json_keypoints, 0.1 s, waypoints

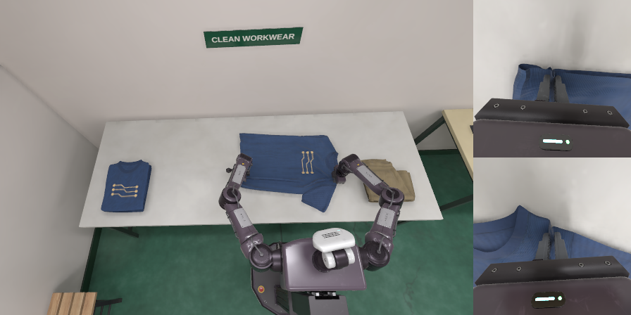R 570 -302 15, 0 0 -100, -100 5 0, 9. L 600 296 15, 0 0 -100, 100 -5 0, 8. Base. Camera 3 279 1554, 44 3 -90, -1 -100 -4
{"right": {"points": [570.2, -301.9, 135.4, 584.7, -302.2, 15.5, 555.9, -300.9, 15.4]}, "left": {"points": [599.8, 296.0, 135.3, 614.0, 295.0, 15.3, 586.0, 296.4, 15.2]}, "base": [0.0, 0.0, 0.000]}

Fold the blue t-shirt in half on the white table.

{"right": {"points": [568.7, -301.3, 134.6, 581.8, -302.2, 14.7, 558.0, -301.2, 14.5]}, "left": {"points": [599.6, 296.0, 134.6, 611.7, 295.4, 14.7, 588.5, 296.7, 14.6]}, "base": [-0.1, 0.0, 0.000]}
